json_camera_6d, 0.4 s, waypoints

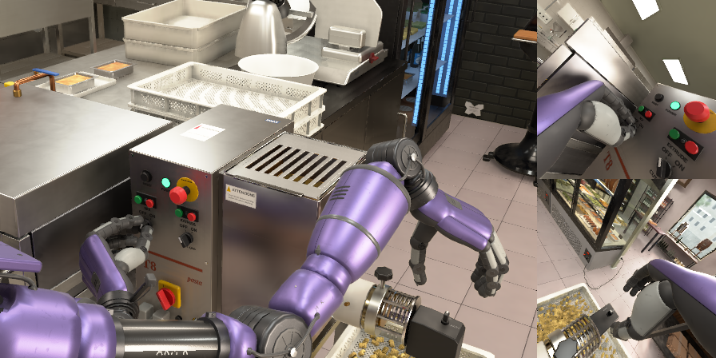R 403 215 1459, 1 88 47, 100 1 -4, 100, tips 26 19 218, 37 144 220, 7 145 219, -22 146 213, -48 149 191. L -317 123 1617, 37 -38 85, 86 48 -16, 5, tips 26 -67 217, 37 -97 220, 7 -99 222, -22 -89 213, -48 -93 191. Camera 1763, 4 -90 -43
{"right": {"position": [0.403, 0.215, 1.459], "rotation": [0.038, -0.472, 0.881, 0.999, 0.008, -0.039], "gripper": 0.100, "thumb": [0.026, 0.019, 0.218], "index": [0.037, 0.144, 0.220], "middle": [0.007, 0.145, 0.219], "ring": [-0.022, 0.146, 0.213], "little": [-0.048, 0.149, 0.191]}, "left": {"position": [-0.317, 0.123, 1.617], "rotation": [0.348, -0.789, -0.506, 0.860, 0.484, -0.163], "gripper": 0.005, "thumb": [0.026, -0.067, 0.217], "index": [0.037, -0.097, 0.220], "middle": [0.007, -0.099, 0.222], "ring": [-0.022, -0.089, 0.213], "little": [-0.048, -0.093, 0.191]}}

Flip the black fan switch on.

{"right": {"position": [0.401, 0.215, 1.459], "rotation": [0.036, -0.471, 0.881, 0.999, 0.005, -0.038], "gripper": 0.101, "thumb": [0.026, 0.018, 0.218], "index": [0.037, 0.145, 0.220], "middle": [0.007, 0.145, 0.219], "ring": [-0.022, 0.146, 0.213], "little": [-0.048, 0.148, 0.191]}, "left": {"position": [-0.316, 0.123, 1.617], "rotation": [0.355, -0.790, -0.500, 0.860, 0.485, -0.156], "gripper": 0.000, "thumb": [0.028, -0.089, 0.209], "index": [0.036, -0.081, 0.214], "middle": [0.007, -0.089, 0.216], "ring": [-0.022, -0.090, 0.213], "little": [-0.048, -0.093, 0.191]}}
